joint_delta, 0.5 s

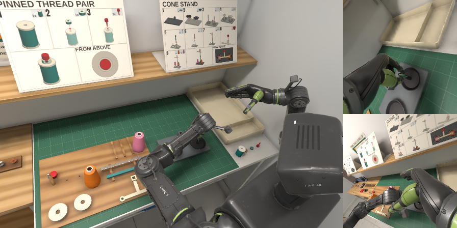R joints 33 52 22 138 90 -85 87, 357 -202 1183, 16 89 -42, 99 -17 0, 96, tips 15 -12 123, 21 106 124, 4 106 125, -13 107 122, -28 104 102. L joints 68 -1 -74 90 45 -75 37, 442 -175 897, 1 1 -100, -68 74 0, 0, tips 9 -35 125, 22 -55 126, 7 -45 69, -10 -42 61, -22 -41 56. Torso joints 380. Base. Camera 43 415 1681, 53 -48 -70, -56 -81 14

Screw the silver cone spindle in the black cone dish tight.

Rt500500500i500500500m500500500r500500500l500500500 L500500499499499501499501t493501499i506499500m500500499l500500499 B500500500
